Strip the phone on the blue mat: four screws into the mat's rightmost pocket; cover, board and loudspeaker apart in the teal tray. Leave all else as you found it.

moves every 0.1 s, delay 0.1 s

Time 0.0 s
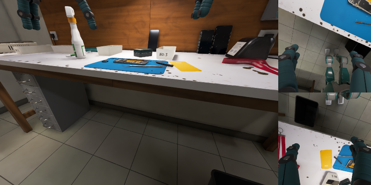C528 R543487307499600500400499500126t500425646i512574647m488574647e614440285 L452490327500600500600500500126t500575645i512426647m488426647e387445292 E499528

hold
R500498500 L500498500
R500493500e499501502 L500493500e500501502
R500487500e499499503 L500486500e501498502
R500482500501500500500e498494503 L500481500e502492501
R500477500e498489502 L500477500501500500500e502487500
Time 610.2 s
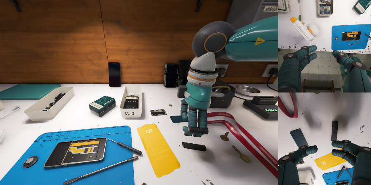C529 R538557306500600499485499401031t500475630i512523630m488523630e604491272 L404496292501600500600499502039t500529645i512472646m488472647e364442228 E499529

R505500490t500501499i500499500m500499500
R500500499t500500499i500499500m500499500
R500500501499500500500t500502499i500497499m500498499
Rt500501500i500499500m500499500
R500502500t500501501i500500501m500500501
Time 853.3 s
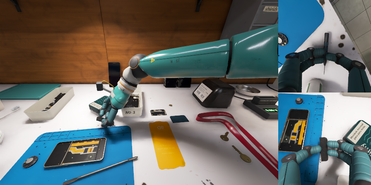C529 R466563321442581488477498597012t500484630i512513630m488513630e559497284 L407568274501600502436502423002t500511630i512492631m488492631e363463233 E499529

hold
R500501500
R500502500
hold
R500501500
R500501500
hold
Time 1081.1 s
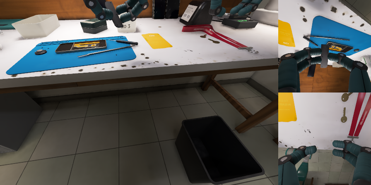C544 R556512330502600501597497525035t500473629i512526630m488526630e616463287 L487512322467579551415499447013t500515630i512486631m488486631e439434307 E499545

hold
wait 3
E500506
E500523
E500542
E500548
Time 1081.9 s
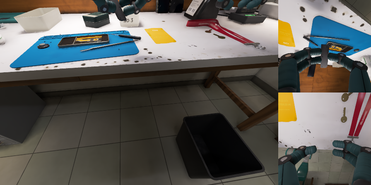C546 R558511329503600501597497523035t500473629i512526630m488526630e617462285 L489511323468579552414499449013t500515630i512486631m488486631e441434309 E500547

E500535
hold
hold
hold
hold
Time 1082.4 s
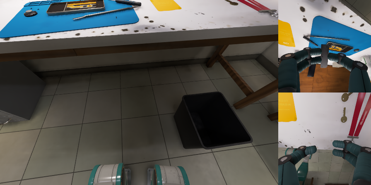C557 R562507330503600501597497523035t500473629i512526630m488526630e621458286 L493507324468579552414499449013t500515630i512486631m488486631e445429310 E500557

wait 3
B498497500
B495493500
B491489500
B487484500
B483480500
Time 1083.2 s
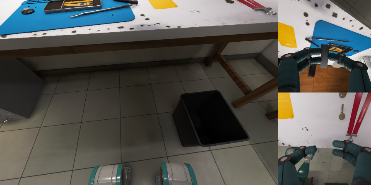C557 R559506332503600501597497525035t500473629i512526630m488526630e618457289 L490505325468579552415499448013t500515630i512486631m488486631e441428311 E500557

B480476500
B477473500
B475469500
B473467500
B471465500
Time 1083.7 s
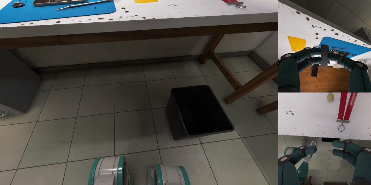C557 R564508331503600501597497523035t500473629i512526630m488526630e621459288 L495508325468579552414499449013t500515630i512486631m488486631e445430312 E500557

B469464499
B469463499
B469463500
B469463500
B470463500
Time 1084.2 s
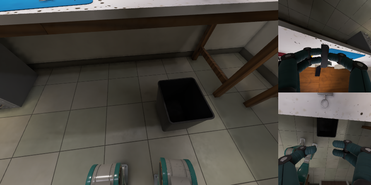C558 R558507330502600501597497524035t500473629i512526630m488526630e616458288 L489507323468579552415499448013t500515630i512486631m488486631e439429310 E500557

B471464500
B472467500
B474469500
B477472500
B480475500
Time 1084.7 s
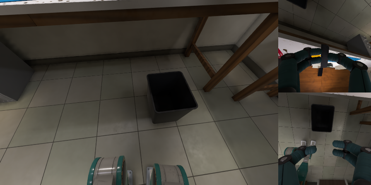C557 R555508328502600501597497524035t500473629i512526630m488526630e613460285 L486508322468579552414499449013t500515630i512486631m488486631e436431309 E500557

B482479500
B486483500
B489488500
B493492500
hold
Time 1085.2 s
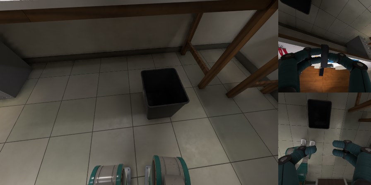C557 R558507332502600501597497524035t500473629i512526630m488526630e617458288 L489506326468579552414499449013t500515630i512486631m488486631e441429312 E500557

hold
hold
hold
hold
L496506501499492499500
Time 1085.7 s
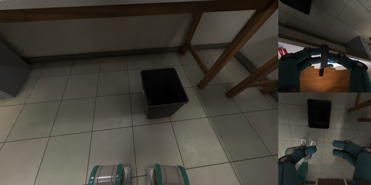C557 R558507332503600501597497524035t500473629i512526630m488526630e617458288 L489506326468579552414499449013t500515630i512486631m488486631e441429312 E500557

L491512503498485498500
L489516504497482497500
L490517504497482497500
L490518503497482497500
L490519503497482496500
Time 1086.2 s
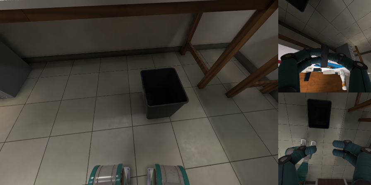C557 R558507332503600501597497524035t500473629i512526630m488526630e617458288 L484514328459583538432499427013t500515630i512486631m488486631e440434313 E500557

L489521503498482496500
L489522502498482496500
L489524502498482496500
L489525502498482495500
L489526501499483495500
